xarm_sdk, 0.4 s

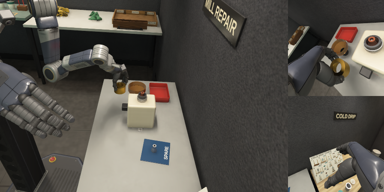R 425 -358 502, 57 25 -78, 69 -67 28, 96, tips 15 -12 123, 21 106 124, 4 106 125, -13 107 122, -28 104 102. L 418 209 190, 0 0 -100, -41 -91 0, 51, tips 16 -14 125, 25 -79 125, 6 -80 125, -10 -42 56, -22 -42 51. Base. Camera 632 -660 800, -8 80 -60, 99 15 7
right.set_servo_cartesian([425.5, -357.9, 502.1, 160.2, -33.6, 56.9])
right.set_gripper_position(850)
right.move_thumb(14.9, -12.0, 123.1)
right.move_index(21.1, 105.6, 124.2)
right.move_middle(3.9, 106.3, 125.3)
right.move_ring(-12.6, 106.7, 121.6)
right.move_little(-28.2, 104.3, 102.2)
left.set_servo_cartesian([417.6, 209.1, 190.1, -180.0, -0.1, -24.2])
left.set_gripper_position(452)
left.move_thumb(15.6, -13.8, 124.6)
left.move_index(24.8, -79.4, 125.1)
left.move_middle(6.0, -80.3, 125.1)
left.move_ring(-10.1, -42.3, 56.1)
left.move_little(-22.0, -41.9, 50.7)
base.move(0.0, 0.0, 0.0)

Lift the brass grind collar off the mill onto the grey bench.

right.set_servo_cartesian([425.5, -357.8, 502.2, 160.1, -33.5, 57.0])
left.set_servo_cartesian([393.1, 217.1, 95.1, -180.0, 0.2, -37.3])
left.set_gripper_position(321)
left.move_thumb(18.3, -48.8, 115.5)
left.move_index(21.6, -61.3, 122.4)
left.move_middle(6.2, -63.1, 121.0)
left.move_ring(-10.6, -41.7, 56.8)
left.move_little(-21.7, -41.9, 50.6)
base.move(0.1, 0.1, 0.0)
